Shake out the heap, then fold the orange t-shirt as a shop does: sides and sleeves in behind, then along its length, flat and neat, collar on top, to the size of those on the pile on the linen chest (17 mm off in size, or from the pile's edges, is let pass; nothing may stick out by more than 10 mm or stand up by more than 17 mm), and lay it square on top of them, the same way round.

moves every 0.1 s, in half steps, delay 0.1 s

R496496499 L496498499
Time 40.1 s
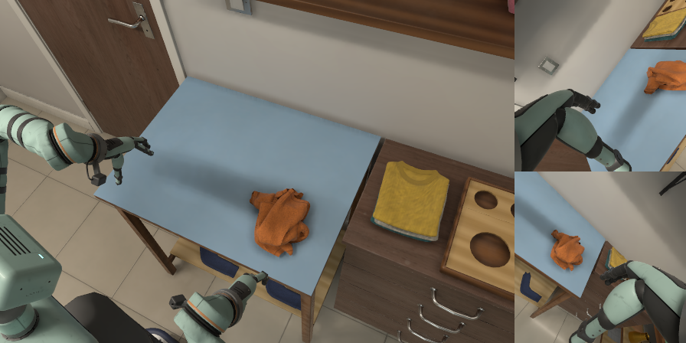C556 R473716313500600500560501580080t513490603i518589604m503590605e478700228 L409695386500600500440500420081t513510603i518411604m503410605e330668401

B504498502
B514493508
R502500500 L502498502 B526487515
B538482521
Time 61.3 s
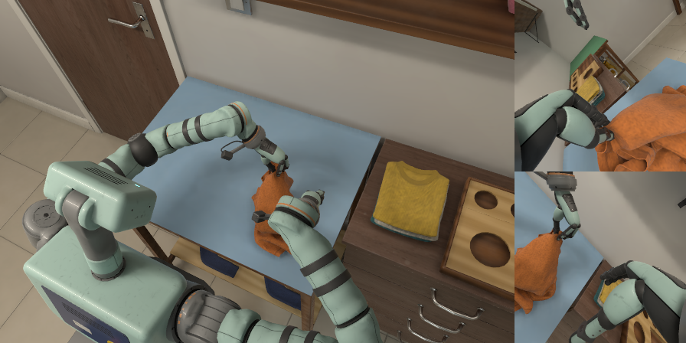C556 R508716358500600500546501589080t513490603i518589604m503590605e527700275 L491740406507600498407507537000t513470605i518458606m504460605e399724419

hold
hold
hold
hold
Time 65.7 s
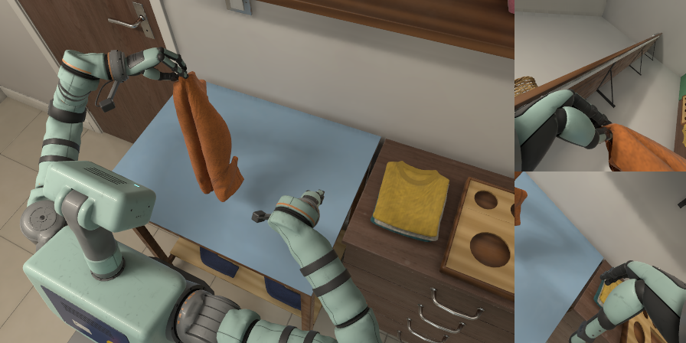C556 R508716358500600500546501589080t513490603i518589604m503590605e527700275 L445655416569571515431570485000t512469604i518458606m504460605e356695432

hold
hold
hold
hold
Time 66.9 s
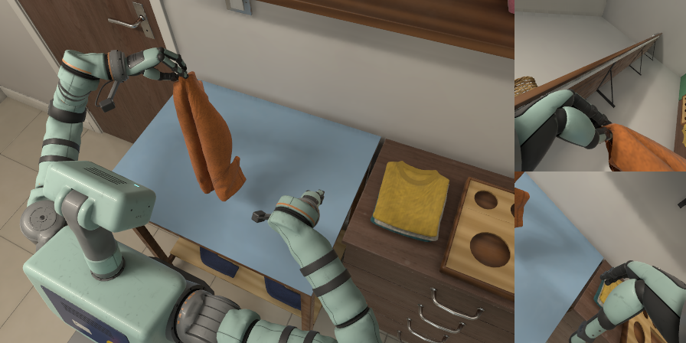C556 R508716358500600500546501589080t513490603i518589604m503590605e527700275 L445655416569571515431570485000t512469604i518458606m504460605e356695432

hold
hold
hold
hold
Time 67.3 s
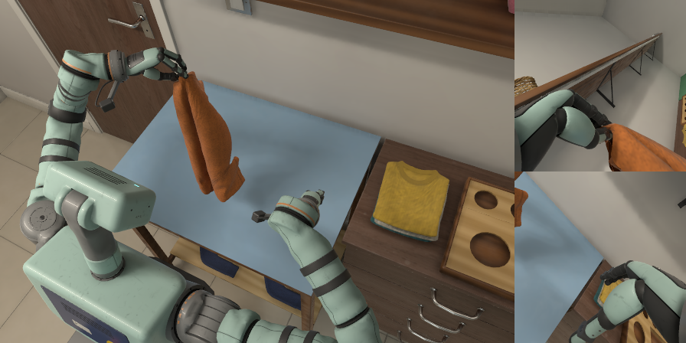C556 R508716358500600500546501589080t513490603i518589604m503590605e527700275 L445655416569571515431570485000t512469604i518458606m504460605e356695432

hold
hold
hold
R497488496e497486496 L497488496e490486497
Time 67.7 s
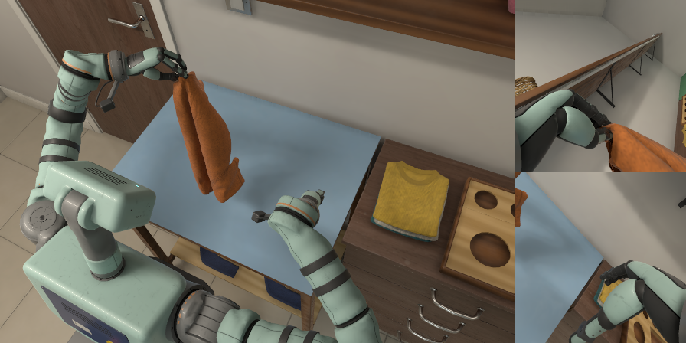C556 R508716358500600500546501589080t513490603i518589604m503590605e527700275 L445655416569571515431570485000t512469604i518458606m504460605e356695432

R497470496e491464489 L495470491e470458486
R495454493502500498500e488446486 L491452491502500498500e462438479
R493448493e488438486 L491448493e468438480
R497454496e487434488 L495454495e476446481
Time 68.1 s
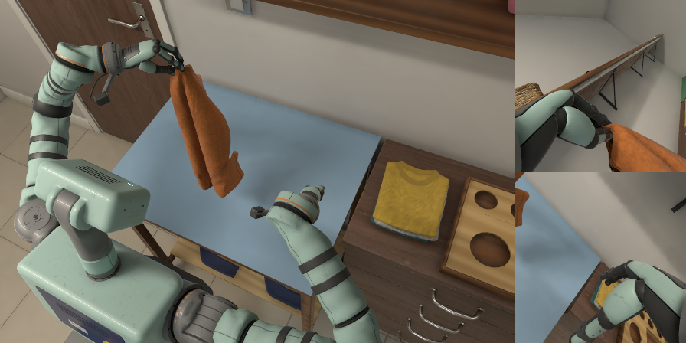C556 R508709357500600501546499589080t513490603i518589604m503590605e526694273 L444648414569570516431571486000t512469604i518458606m504460605e351686429

R500460500e486430486 L499460504e478450483
R499466504e486430486 L503468508e480454483
R499480504498500502500e489444490 L501484506498500500500e481468489
R500494502e494472497 L499496504e489486494
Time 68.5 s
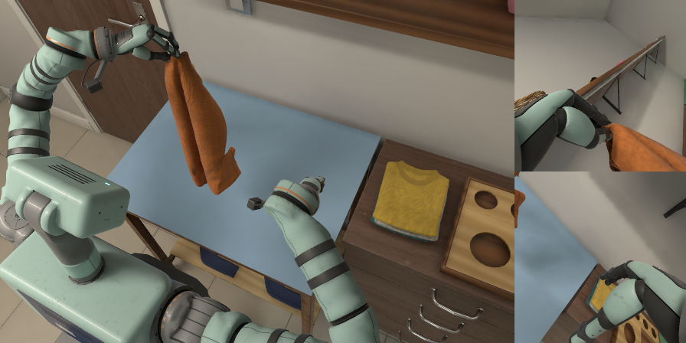C556 R508701358500600500546500589080t513490603i518589604m503590605e523679270 L445640415569570515431571486000t512469604i518458606m504460605e345674425

hold
hold
L498494498500500500500
hold
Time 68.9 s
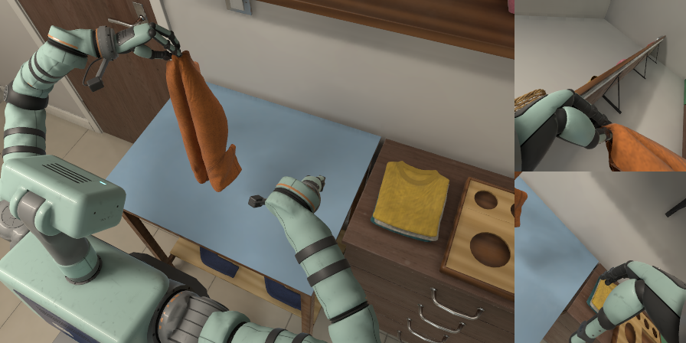C556 R508701358499600499546501589080t513490603i518589604m503590605e522676269 L445640416569571515431571485000t512469604i518458606m504460605e344672424

hold
hold
R492502501503496496500t500502501i500498501m500497500 L498498502500496500500
R487508506505490495500t500508501i500492501m500492500 L499500504500494500500
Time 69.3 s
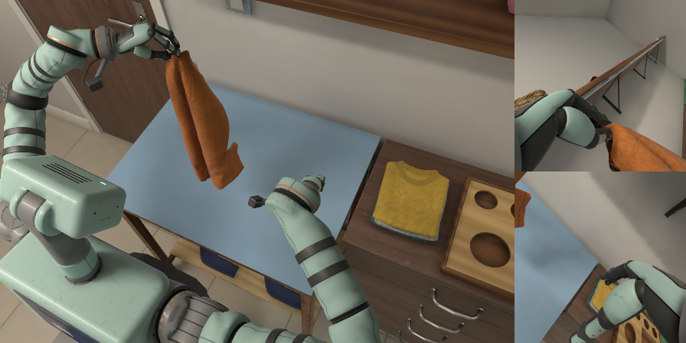C556 R507701358500600500545500589080t513490603i518589604m503589605e522676269 L445640416569571516431571484000t512469604i518458606m504460605e344671424

R484512512507486495500t500511501i500489501m500488500 L501502504500492500500
R482516516509484493500t500506500i500495500m500494500 L501504506500490500500
R476520517509480491500t500505500i500496500m500495500 L503506508500486500500
R473524521512478489500t500504500m500498500 L503506508500484500500
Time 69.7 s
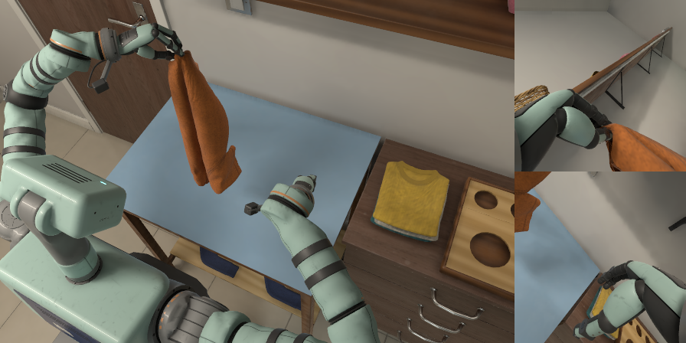C556 R504706362505600506533492594067t513500604i518579605m503579605e522677270 L446642418567571521432570479000t512469604i518458606m504460605e344671424

R473526523514476488500t500513501i500491501m500495500 L503506508500484500500
R471526520512476489500t500502500i500499500m500499500 L505506511500484500500
R471526520512476489500t500498500m500499500 L505508511500484500500
R473526523513476490500 L505506511500484500500
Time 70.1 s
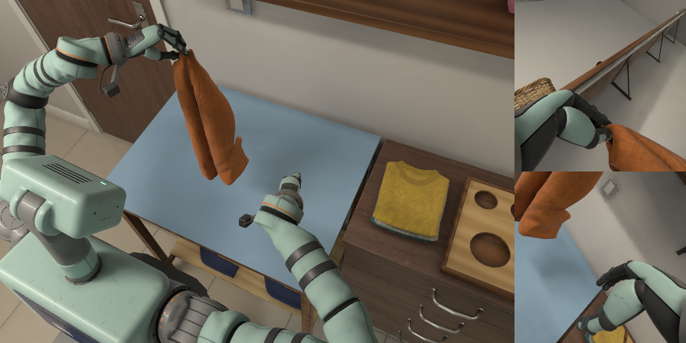C556 R498712368512598517515482597058t513505605i518576606m503576605e522673270 L448644421564571529435570471000t512469604i518458606m504460605e345669423

R473526523513476490500 L505506511500484500500
R473526521513476490500 L503506508500484498500
R473526521512476489500 L503508508500484500500
R473526523512474489500e491468535 L505508511500484500500
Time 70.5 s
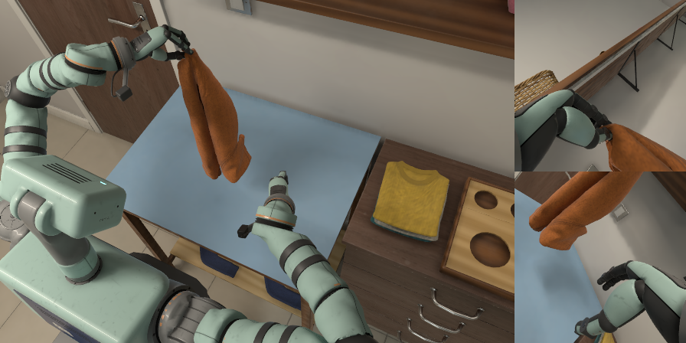C556 R493719373516595528495472596061t513502605i518577606m503576605e517663274 L449647423560571536439570463000t512469604i518458606m504460605e348668423

R471526522514474488500 L505508511502484500500
R473528521513476490500 L507506509502486500500
R473528521512476489500 L507506511500484500500
R475526523512476489500 L505508511500484500500
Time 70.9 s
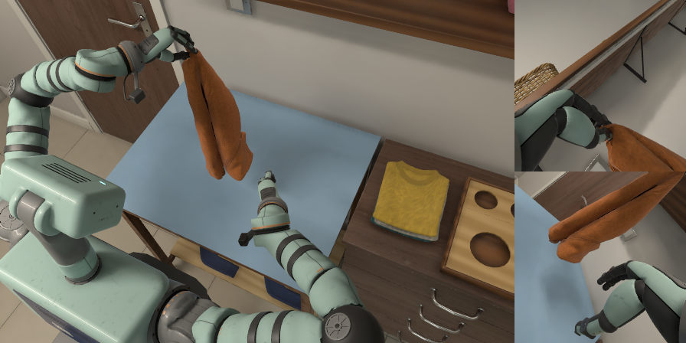C556 R487726379518590540474465590061t513502605i518577606m503576605e518660283 L451649427555571543444570456000t512469604i518458605m504460605e351667423

R475524523513476490500 L505508509500484500500
R475524521513476490500 L503506508500486500500
R477522519511478491500 L503504508500486500500
R480518517511482491500 L503504506500488498500
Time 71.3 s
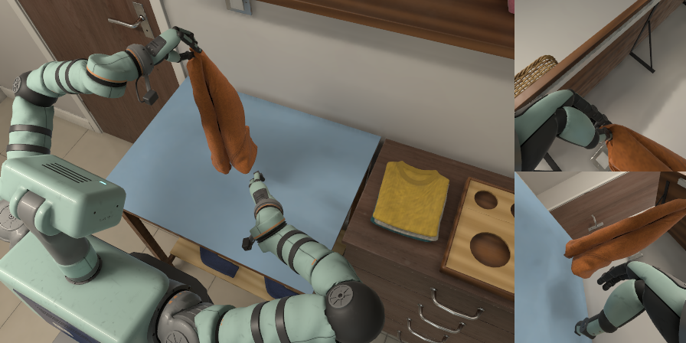C556 R483731384517585549458461582061t513502605i518577606m503576605e519663290 L452651429551571549448570451000t512469604i518458605m504460605e353666422

R484514512509486493500 L501502504500490498500
R487508508505488495500 L499500504500494500500
R492502503 L498498500500496500500
L498498498
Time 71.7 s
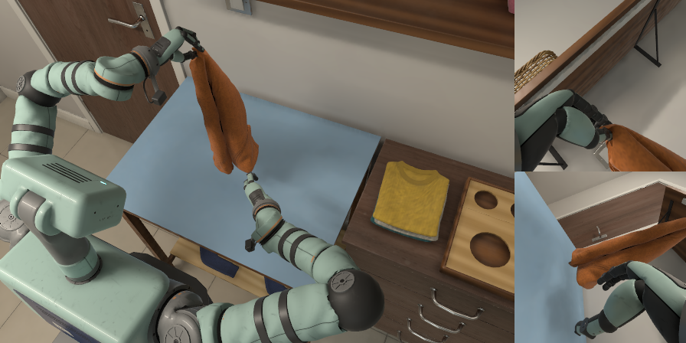C556 R480735387515582555448459575061t513502605i518577606m503576605e521666296 L453652431548571552452570448000t512469604i518458605m504460605e356665422

R498496500502500500500
hold
hold
hold
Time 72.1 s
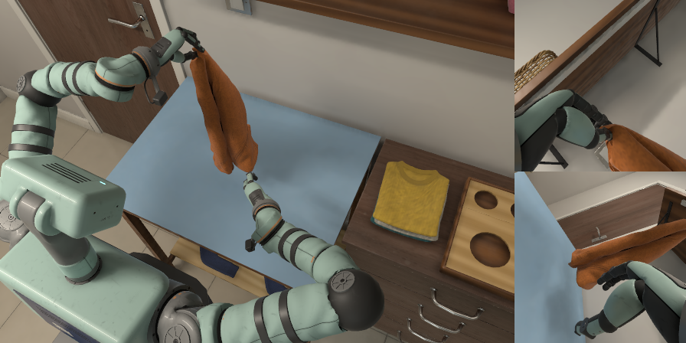C556 R480735387515582556448459575061t513502605i518577606m503576605e521666296 L453652430548571552452570447000t512469604i518458605m504460605e356665422

hold
R496496497
R497494496
hold
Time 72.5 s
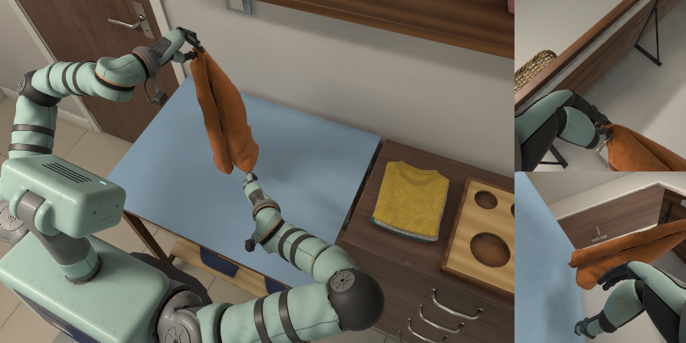C556 R479735387515582556448459575061t513502605i518577606m503576605e521666296 L453652431548571552452570447000t512469604i518458605m504460605e356665422

hold
hold
hold
hold
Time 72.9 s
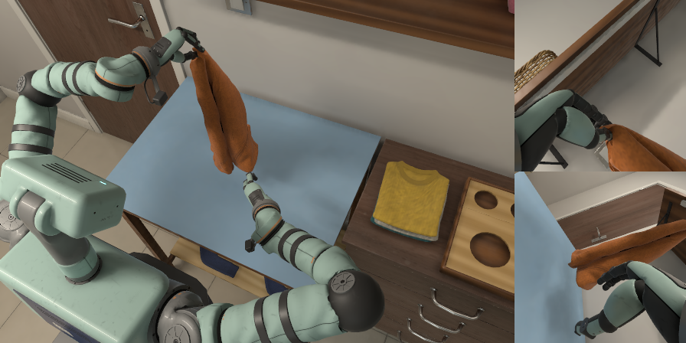C556 R480734387515582556448459575061t513502605i518577606m503576605e521666296 L453652431548571552452570447000t512469604i518458605m504460605e356665422

R506496499498504498500
R525498495497508496500
R545498492495514493500
R564500486493520493500 L496496497
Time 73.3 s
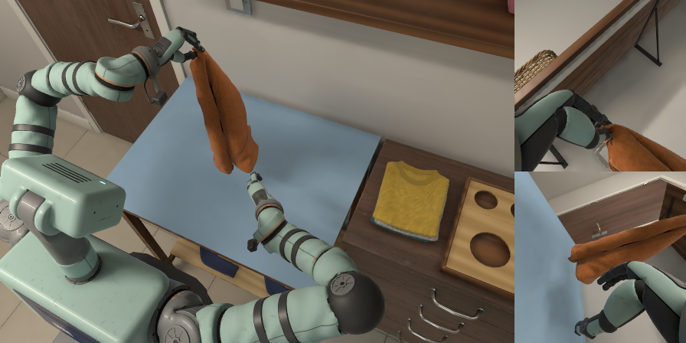C556 R484735386519583553451461578061t513502605i518577606m503576605e521665295 L453652431548571552452570447000t512469604i518458605m504460605e356665422

R579500480491524493500e501502462
R588502473489528494500e502506454
R594506464484530498500e500508452
R593510456484532502500e501516448
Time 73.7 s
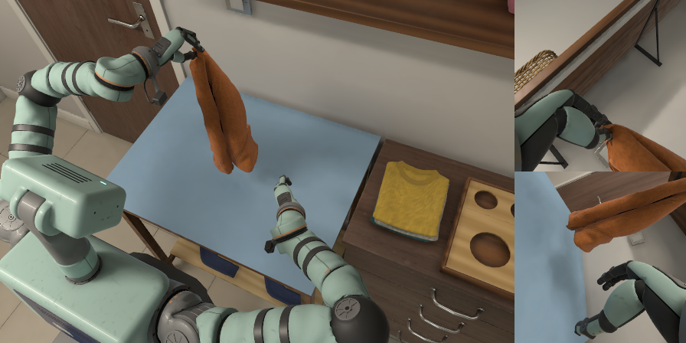C556 R503736381531585542465469589061t513502605i518577606m503576605e521666286 L453652431548571552452570447000t512469604i518458605m504460605e356665422

R584516449483530510500
R570524447483526518500
R553530453485520522500
R533536464487510524500e509552463
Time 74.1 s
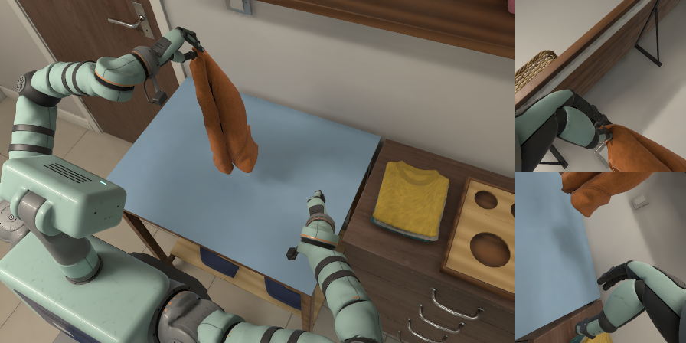C556 R520741370529593524487478597061t513502605i518577606m503576605e522673272 L453652430548571552452570447000t512469604i518458605m504460605e356665422

R513536480489494519500e511562475
R496530499493478509500e515572492
R484526516496462497500e517574506
R472520529500448488500e519572525
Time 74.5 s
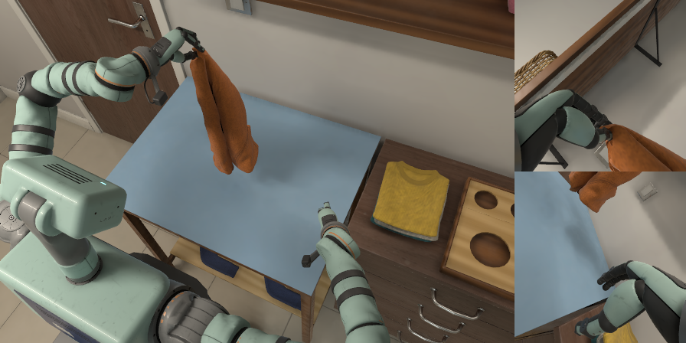C556 R522750368516597520480484597061t513502605i518577606m503576605e524687267 L453652430548571552452570447000t512469604i518458605m504460605e356665422

R460512539502438482500e517568537
R449506550509430479500e517564551
R438498554515426478500e516552563
R430492557519426478500e515540571
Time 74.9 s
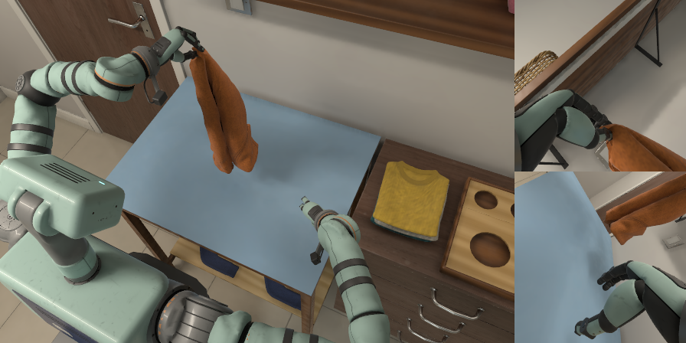C556 R513754378517593532435486575061t513502605i518577606m503576605e528702274 L453652430547571552452570447000t512469604i518458605m504460605e356665422

R424480558525424479500e510532574
R420478554529426482500e506528573
R421472546530432484500e504516573
R424470540530436486500e503508569
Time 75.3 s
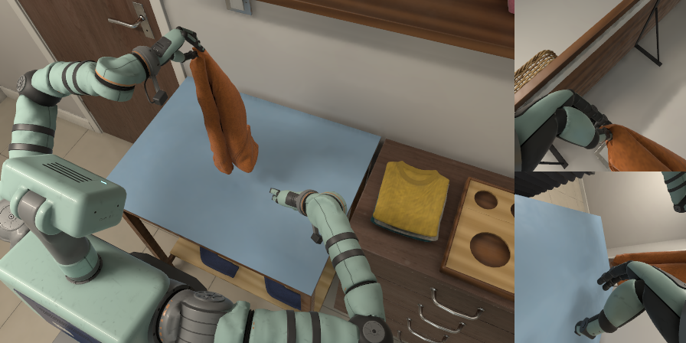C556 R496750391505583556404488526061t513502605i518577606m503576605e530709290 L453652431547571552452570447000t512469604i518458605m504460605e356665422

R429470535530444488500e499504564
R438472528527452492500e497500556
R449476519523460493500e496498546
R458480513519470494500e497496534
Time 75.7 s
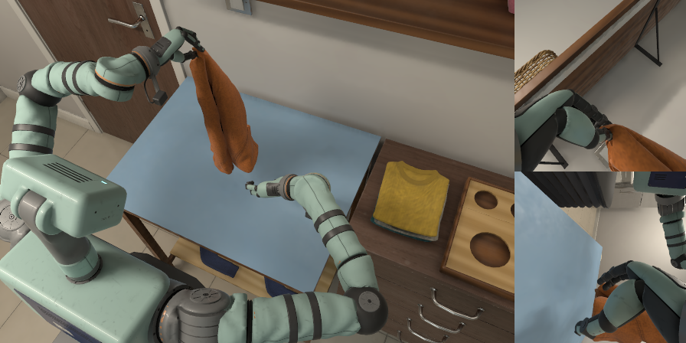C556 R480743399483568571402497480061t513502605i518577606m503576605e530709306 L453652431548571552452570447000t512469604i518458605m504460605e356665422

R471486506513480496500e497498526
R483490504506488499500e498502516
R494494501502496500500
hold
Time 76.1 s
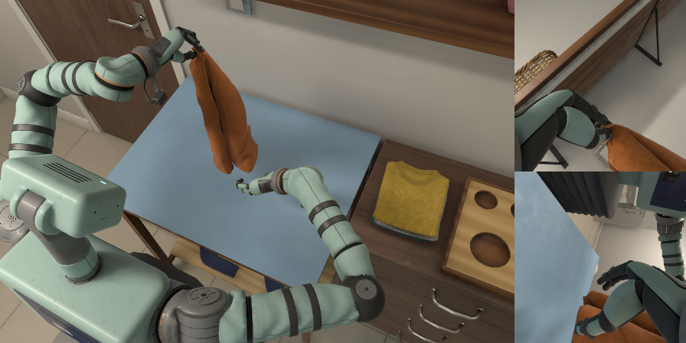C556 R476741401477564573405500470061t513502605i518577606m503576605e530708309 L453652431548571552452570447000t512469604i518458605m504460605e356665422

R498496498
hold
hold
R495498505
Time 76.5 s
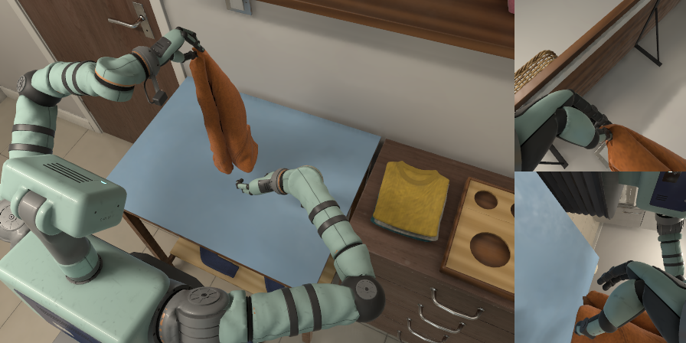C556 R476741401477564573405500470061t513502605i518577606m503576605e530708309 L453652431548571552452570447000t512469604i518458605m504460605e356665422

R492500515
R489500521
R488500527
R488502529
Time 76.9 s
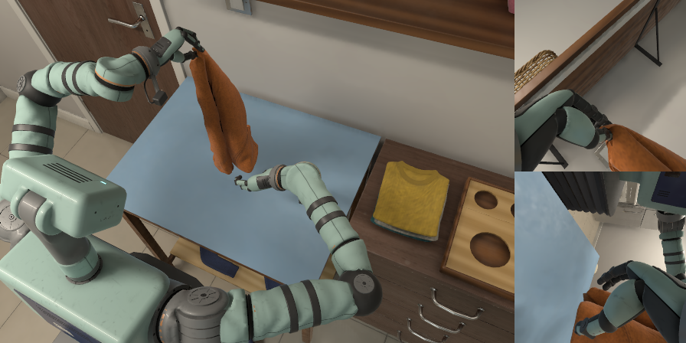C556 R474742405477564573405500470061t513502605i518577606m503576605e529709312 L453652431548571552452570447000t512469604i518458605m504460605e356665422

R488502529
R488502527
R488502527
R488502529
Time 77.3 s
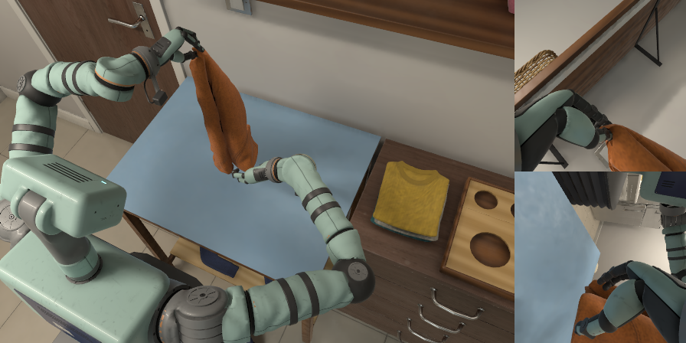C556 R472743411477565573405499470061t513502605i518577606m503576605e527712319 L453652431548571552452570447000t512469604i518458605m504460605e356665422

R488502527
R489500521
R490498515
R495498507
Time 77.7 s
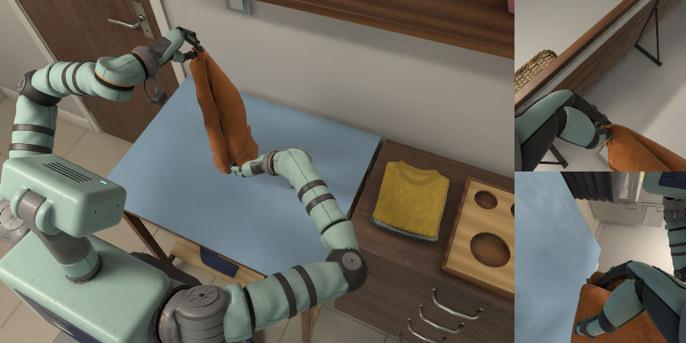C556 R470744417477565573405500470061t513502605i518577606m503576605e525713325 L453652431548571552452570447000t512469604i518458605m504460605e356665422

hold
hold
hold
R498498500t500501500i500498500m500497500
